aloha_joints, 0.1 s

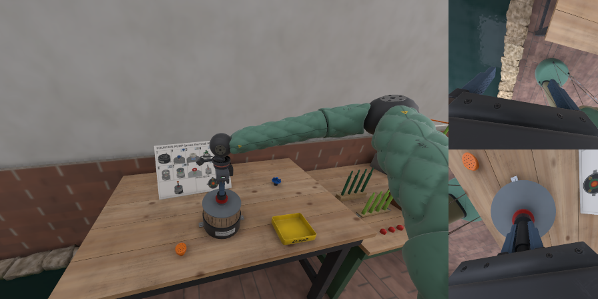R joints 110 41 -113 118 -81 75 -11, 663 -119 194, 0 0 -100, 100 -10 0, 21. L joints 114 106 -88 134 103 -113 30, 387 578 343, 0 0 -100, 0 -100 0, 110. Torso joints 631. Base. Camera 148 -16 641, 88 -19 -44, -21 -98 0
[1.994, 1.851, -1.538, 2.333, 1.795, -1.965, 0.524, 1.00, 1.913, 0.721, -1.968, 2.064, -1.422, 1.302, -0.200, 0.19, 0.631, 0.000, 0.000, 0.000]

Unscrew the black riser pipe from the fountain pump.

[1.993, 1.852, -1.539, 2.333, 1.794, -1.964, 0.523, 1.00, 1.890, 0.728, -1.938, 2.062, -1.430, 1.327, -0.663, 0.00, 0.631, 0.000, 0.000, 0.000]
